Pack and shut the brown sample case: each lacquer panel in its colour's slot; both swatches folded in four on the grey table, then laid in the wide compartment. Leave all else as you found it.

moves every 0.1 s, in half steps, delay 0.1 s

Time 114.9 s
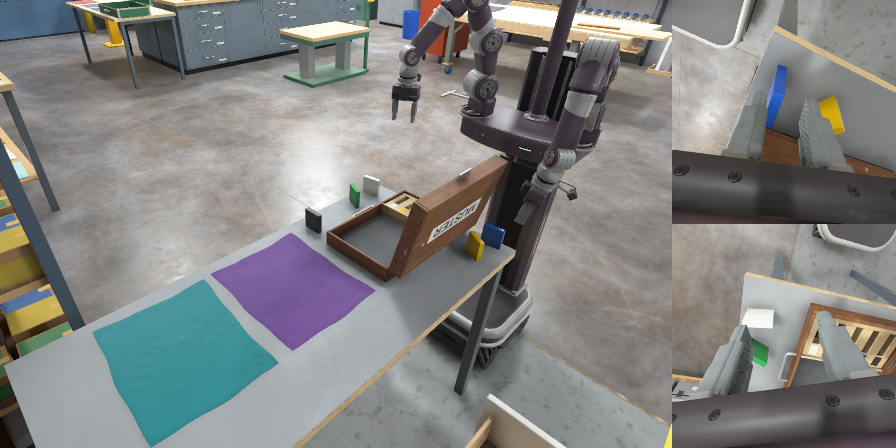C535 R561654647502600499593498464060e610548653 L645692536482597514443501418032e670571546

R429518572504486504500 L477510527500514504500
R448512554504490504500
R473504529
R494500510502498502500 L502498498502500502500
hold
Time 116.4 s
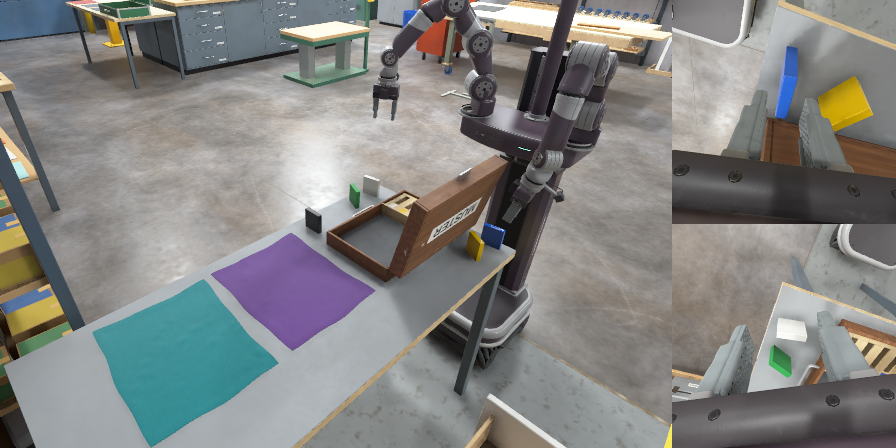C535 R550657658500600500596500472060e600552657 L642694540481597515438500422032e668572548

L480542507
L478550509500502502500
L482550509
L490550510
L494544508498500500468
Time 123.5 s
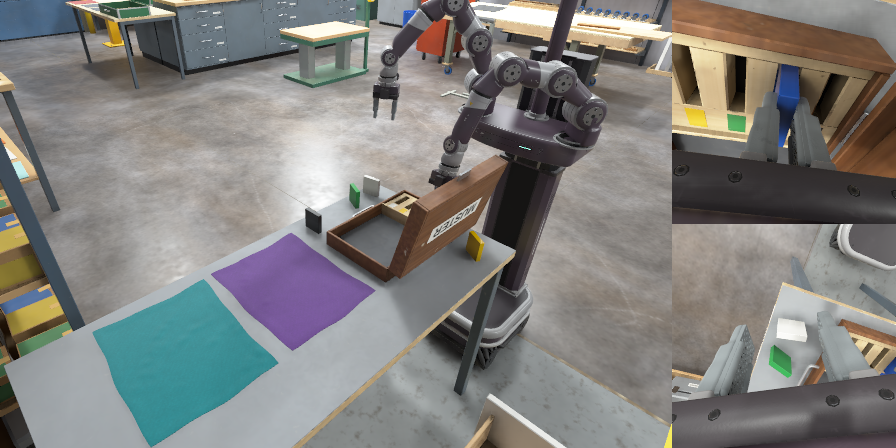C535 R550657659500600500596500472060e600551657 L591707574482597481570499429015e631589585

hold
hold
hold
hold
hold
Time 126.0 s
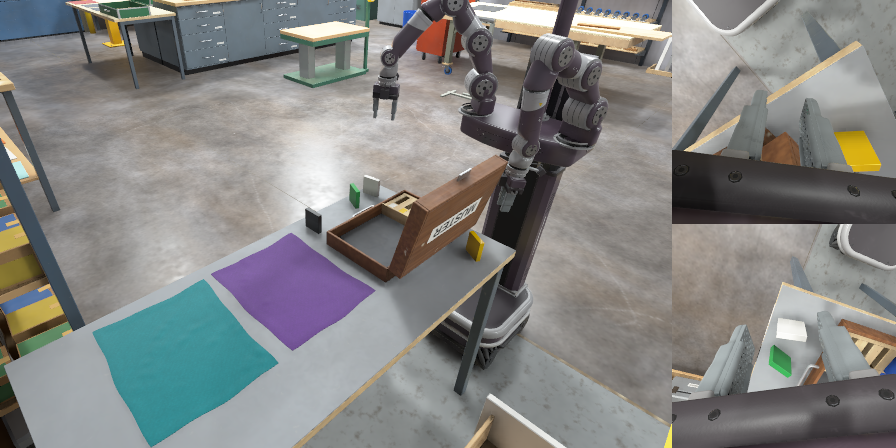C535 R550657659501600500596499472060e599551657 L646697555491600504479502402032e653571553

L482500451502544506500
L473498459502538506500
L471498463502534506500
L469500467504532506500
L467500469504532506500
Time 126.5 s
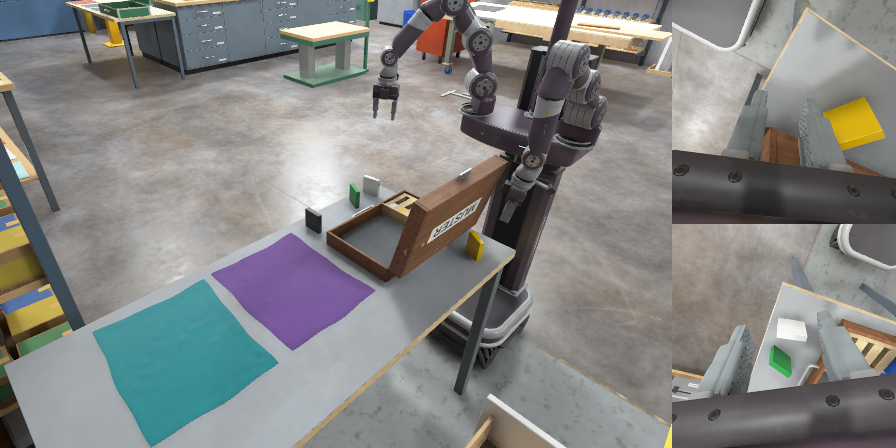C535 R549657659500600500596500472060e600551657 L640698545488599510449503414032e654572544

L467498469504534506500
L459498461506542506500
L450500450508552508500
L446502446508556510500
L446502446508558510500
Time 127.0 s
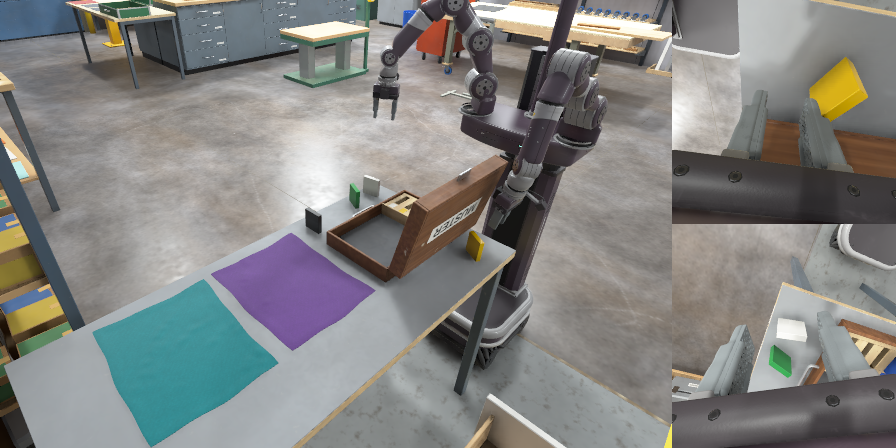C535 R550657659500600500596500472060e600551657 L628698534489597521419503442032e653579539

L452500450506552508500
L459500459506544508500
L475500475504528506500
hold
hold
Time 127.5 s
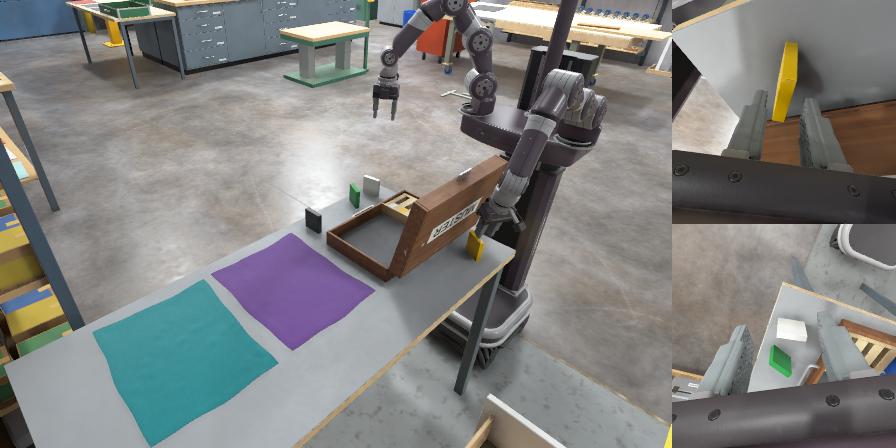C535 R550657658500600500596500472060e600551657 L617699523493595530403501477032e651588535

hold
L500520510
L495542518
L495552522
L497546518498498502468
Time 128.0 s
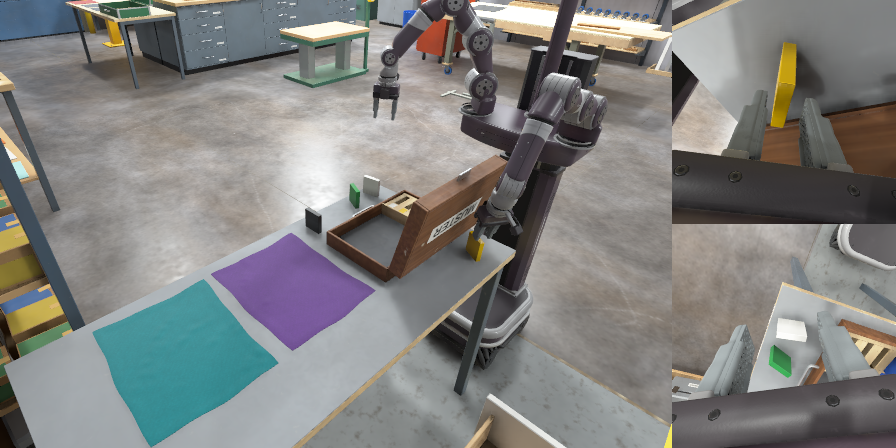C535 R550657659500600500596500472060e600551657 L617705526493595530403500476032e648593535

L500526512
L504508506500500502500
hold
L504498500
L512476498500498500500
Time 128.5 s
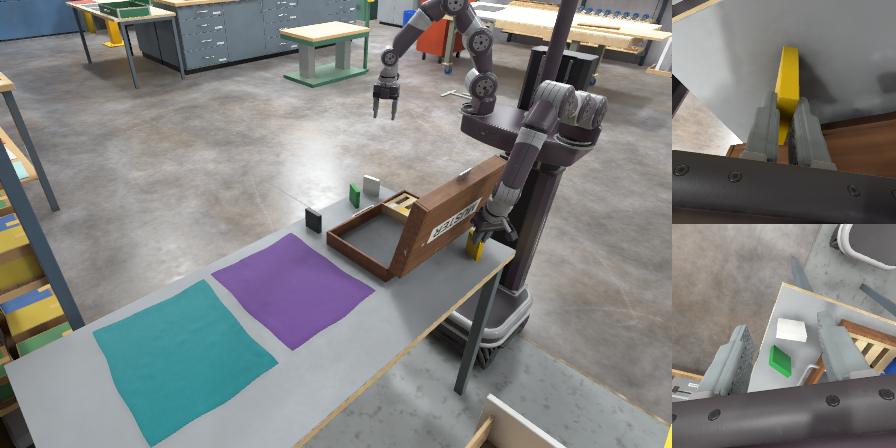C535 R550657659500600500596500472060e600551657 L616709528492595529403499476015e647595535

L526450503500490498500
L553444534500472496500
L578452567500454496500
L589458583500444496500
L589462587500442494500
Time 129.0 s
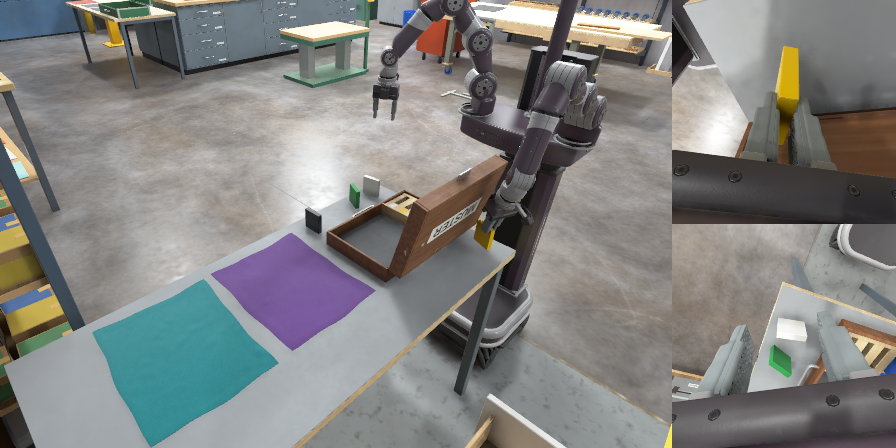C535 R550657659501600500596499472060e600551657 L629698537486596526412500452015e655576540

Re498498500 L581468587500442492500e531446541
Re498496500 L569472588500442490500e528460557
Re498498500 L531480593500442492500e507474580
Re498496500 L487488598500442492500e482486599
Re498496500 L447494596500444494500e462494609
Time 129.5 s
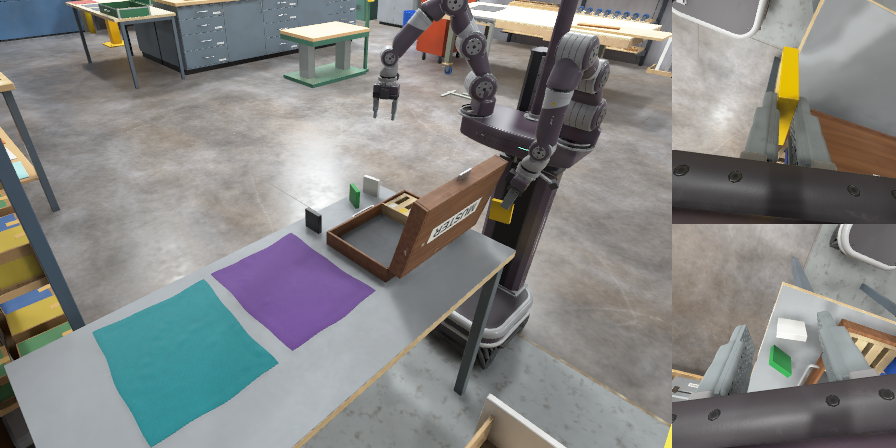C535 R550657659500600500596500472060e599550657 L643691560481597515451503413015e659566559

L421498593500444496500
L409500593500446496500
L407500593500446498500
L409498593498444498500
L409498595500444498500
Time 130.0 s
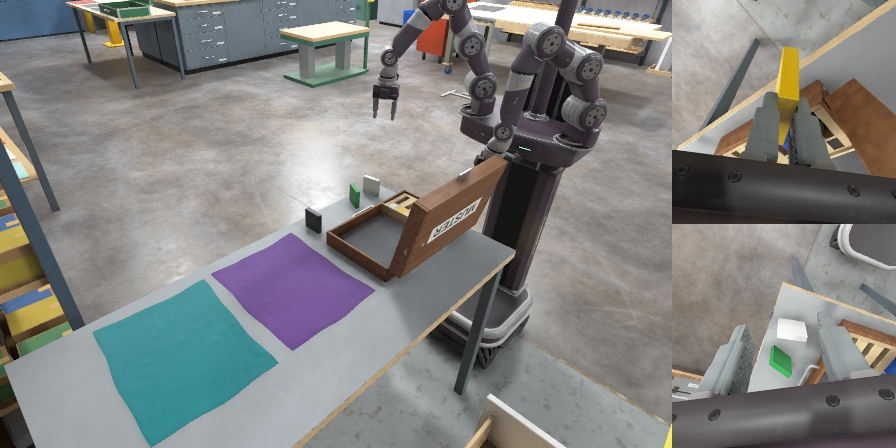C535 R549657659500600500596500472060e599550657 L621691585482598502502503400015e649568587

L409498595500446498500
L407500589500446498500
L396500556500446498500
L385500514500448498500
L391502466500458500500
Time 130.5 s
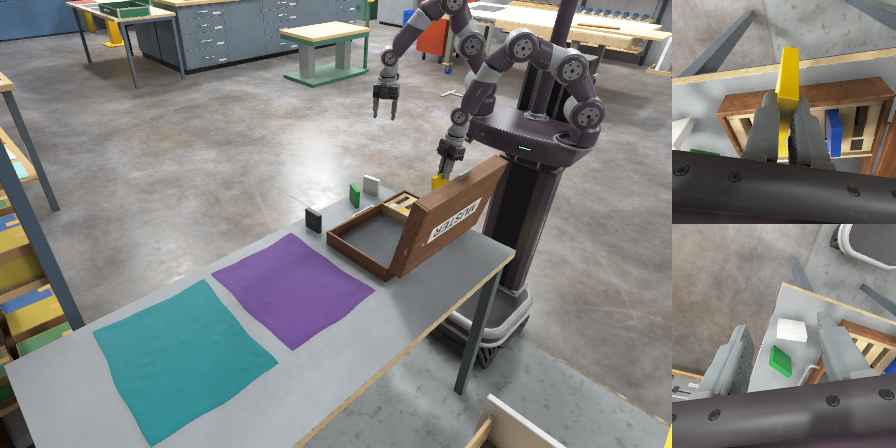C535 R550657659500600500596500472060e599550657 L595691605488599493550500414015e639579600

L402504431500470500500
L423502425500478502500
L442500442498484502500
L467498469
hold
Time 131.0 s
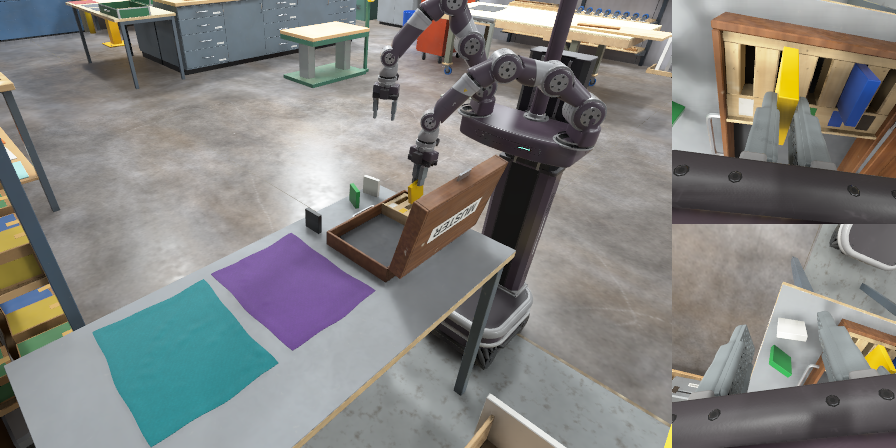C535 R549657658500600500596500472060e599550657 L574693590492599490569499428015e631590592

hold
L502498498
hold
hold
hold
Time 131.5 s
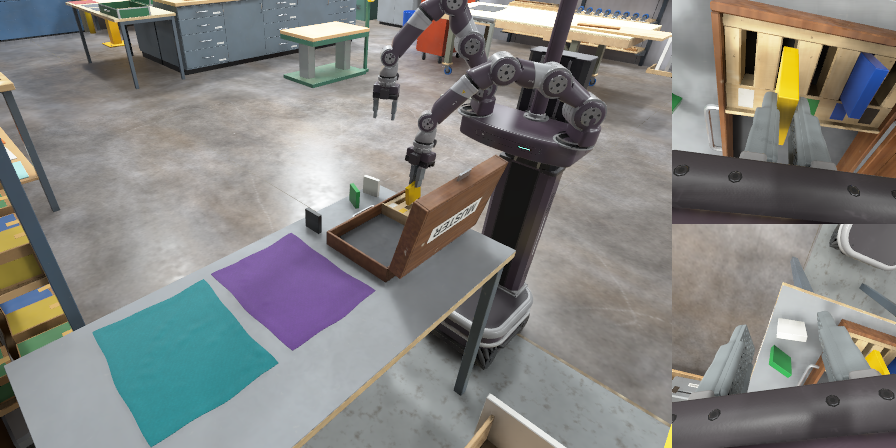C535 R550657659500600500596500472060e599550657 L573693590491599490569499428015e631590592

L502498498
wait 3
L504500500
L504506502500498502500
L504508502
L504508502
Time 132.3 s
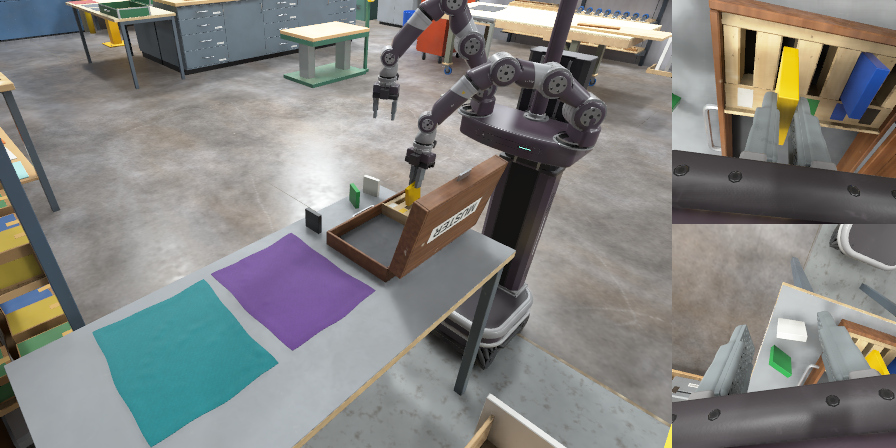C535 R549657659500600500596500472060e599550657 L573694590491599490570499428015e630591592

L504508500
L504508500
L504508500
L504508500
L502508498
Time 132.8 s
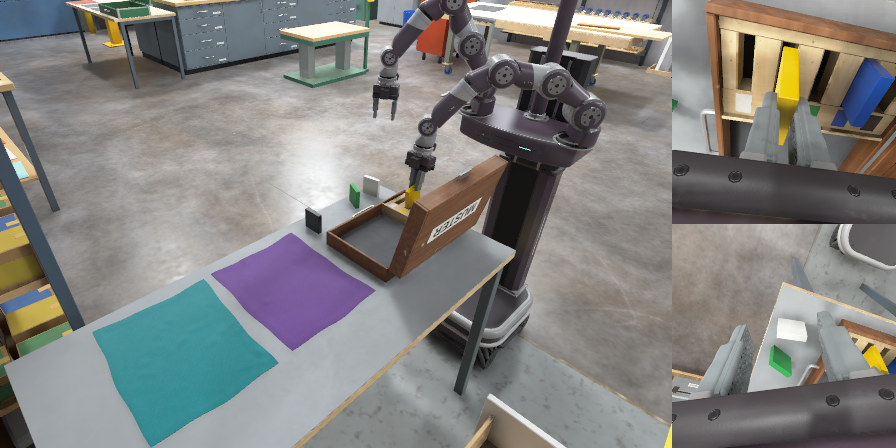C535 R549657659500600500596500472060e599550657 L573697590490599490570499428015e630592592

L500506498
L500506498498500504500
L502506500496500506500
L502506500494500506500
L504508500494500506500
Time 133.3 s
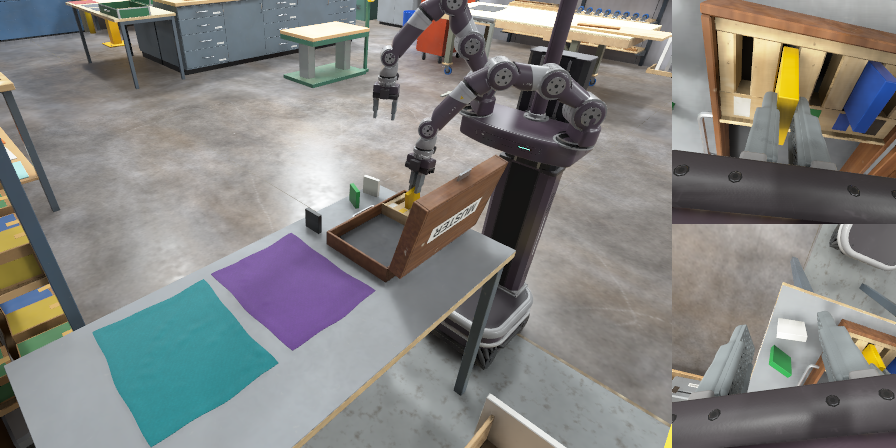C535 R550657659500600500596500472060e599550657 L573699590488599488570499428015e629594593

L502506500494500508500
L502506502494500508500
L504506502494500508500
L504506502494500506500
L504506502496500506500
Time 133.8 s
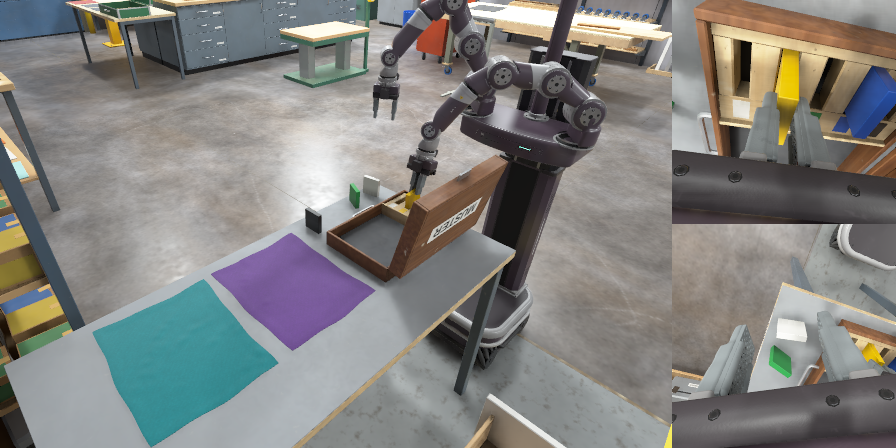C535 R550657659500600500596500472060e599550657 L574701591483597483570500428015e630594596

L504508502496500506500
L504506502496500506500
L504506502496500506500
L504506502496500504500
L504508500
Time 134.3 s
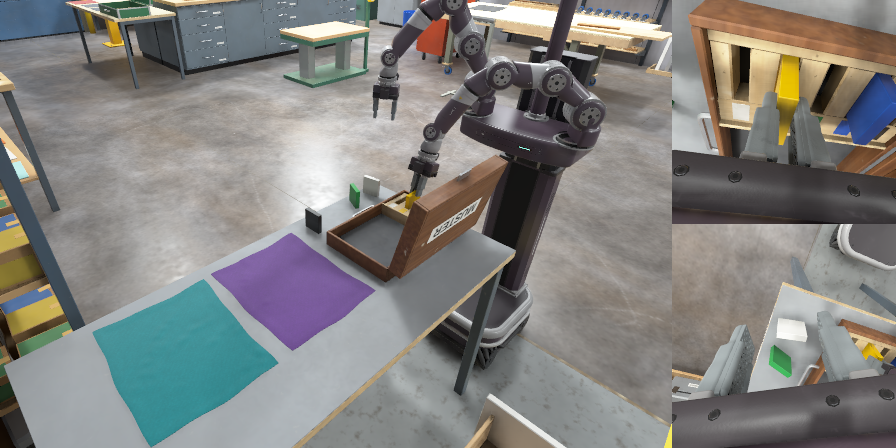C535 R550657659500600500596500472060e599550657 L575704592478595479570500428015e631595598

L504510498
L504510500
L502508500
L502508500
L504508500
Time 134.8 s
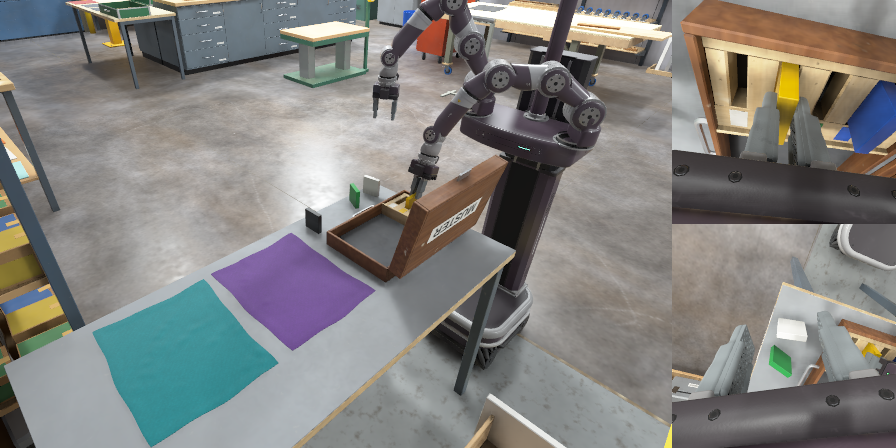C535 R549657659500600500596500472060e599550657 L575707592478595478570500429015e630598598

L504508500
L504510500
L502498500
hold
hold
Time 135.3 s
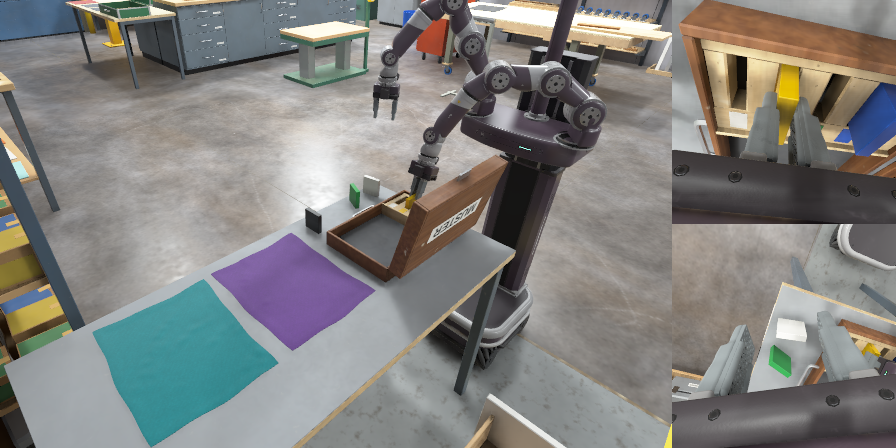C535 R550657659500600500596499472060e599550657 L575707592478595478570500429015e630598598

hold
hold
hold
R488520492500482500472 L504498498500500500517
R473546483500464500500 L504494498
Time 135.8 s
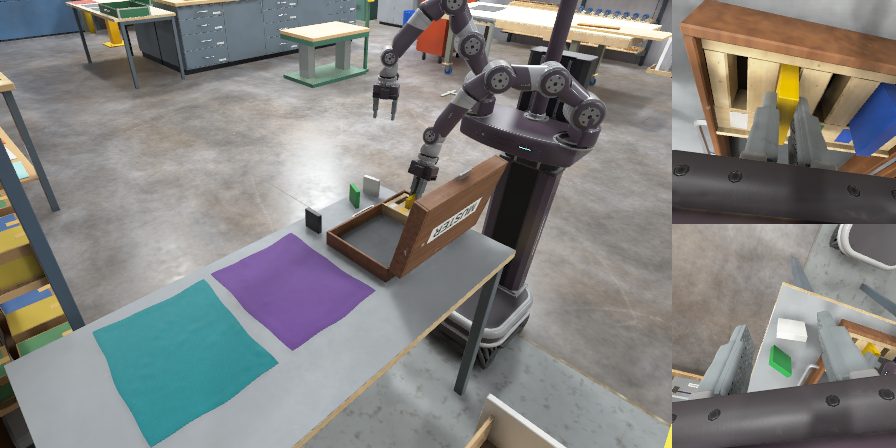C535 R549658658500600500596500473060e597551657 L575707592478595478570500429016e630598598

R463564473500452500500 L504472500
R459572467500444502500 L512446500500500498500
R465574459500440502500 L548432496506500494500
R474572453500438502500 L586428491512500488500
R484570445500438504500 L611430486515500485500
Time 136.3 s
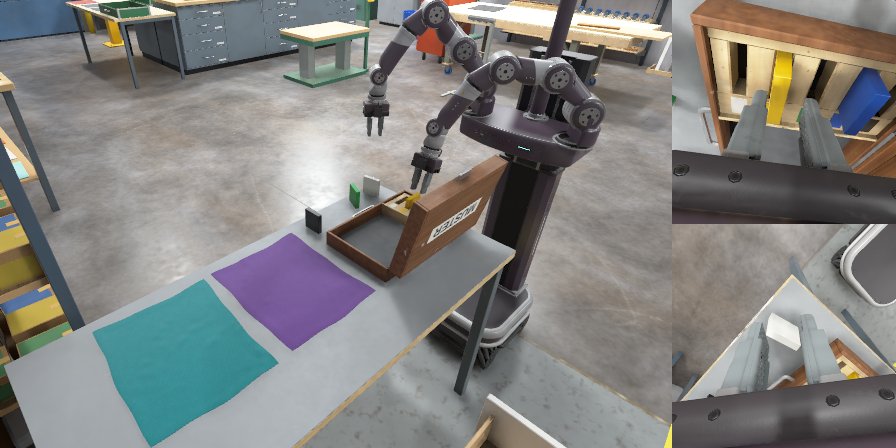C535 R539676650502600500598498522032e580565651 L581696591480596481570500428032e637582596

R492570438500440504500 L619436484515500483500
R498568430498440502500 L619438484515500483500
R505564426498440502500 L619438480515500483500
R510552434500448502500 L619442470513500484500
R510538448500462502500 L617446460510500486500
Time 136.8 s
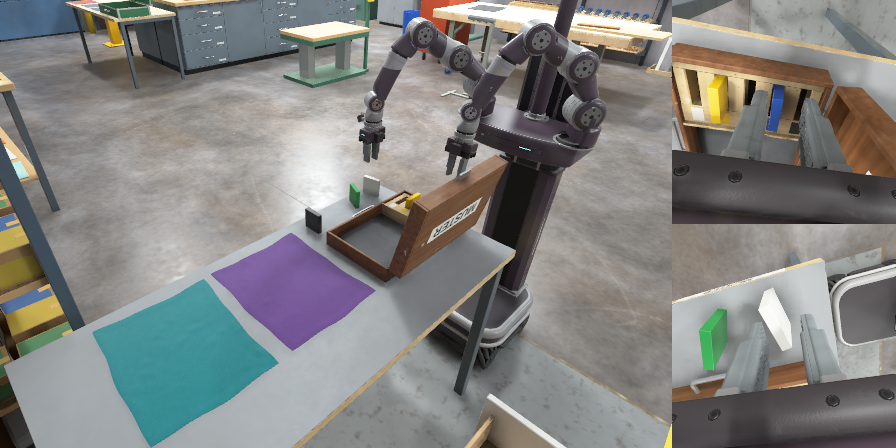C535 R538695632501600500571499570032e572578639 L612678586493600494569501428032e656561588

R507520470498478502500 L612448448508500488500
R504506490 L606452438506500490500
L600458432
L591466427
L570474438
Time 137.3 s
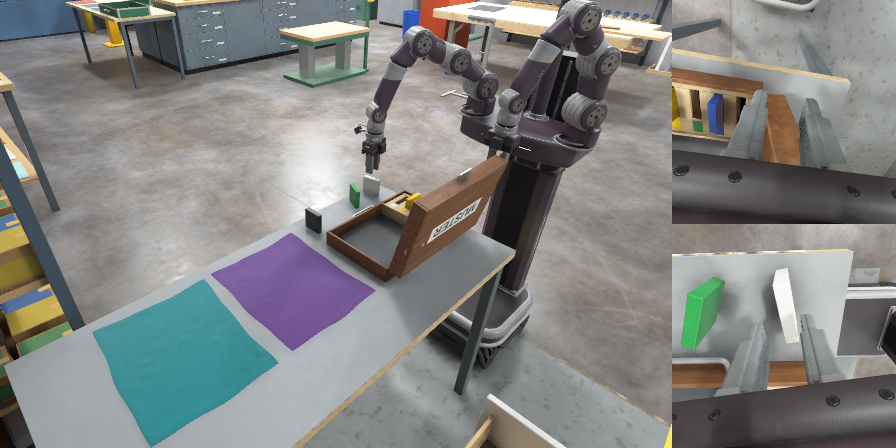C535 R539699627500600500561500580032e571580637 L640666570499600500569501427032e678549579

L552480456
L529490477
L510496492
hold
R502498500
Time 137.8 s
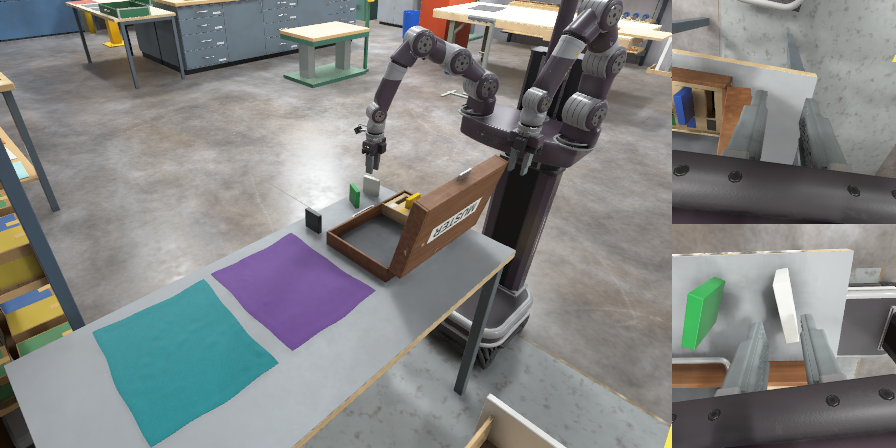C535 R538699627500600500561500579032e571580637 L648663562500600500569500427032e683548578

L504498500500500500500
hold
R504506502
R508524504
R508536504500498502500 L502500500
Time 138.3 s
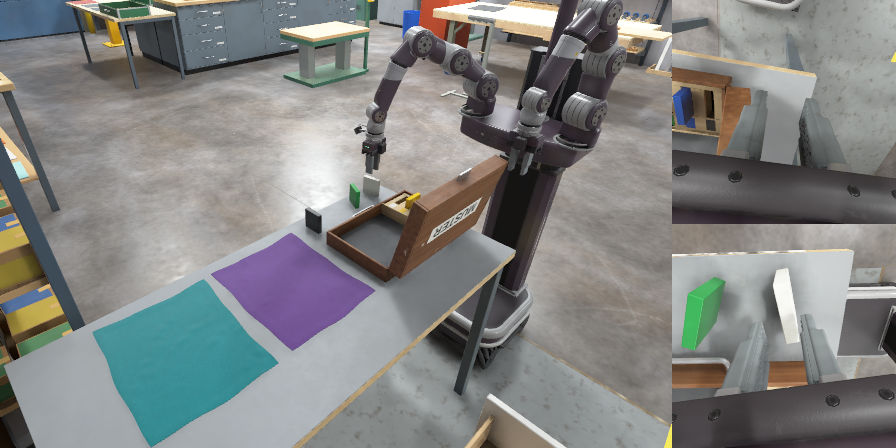C535 R539700627500600500561500579032e570582637 L648663562500600500569500427032e683547578

R506540502
R504540502
R502538500
R502526500500500500468
R502510500
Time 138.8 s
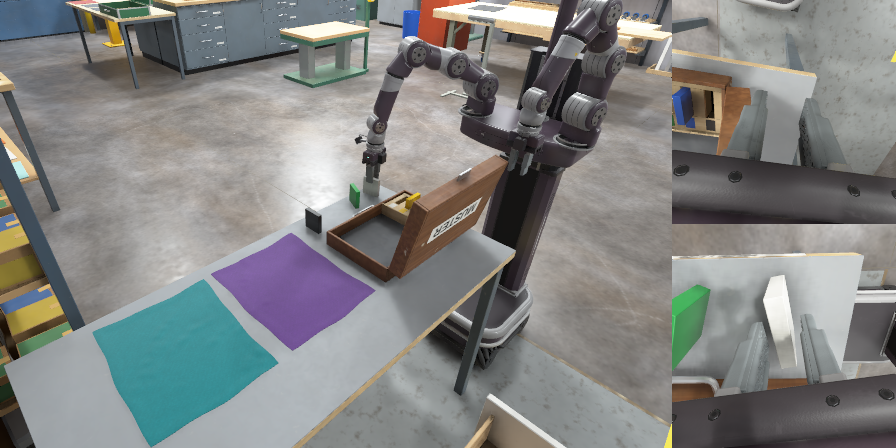C535 R540712628500600500560500580032e567590636 L648663562500600500569500427032e683548578

hold
hold
R502482500
R502456500
R504424500
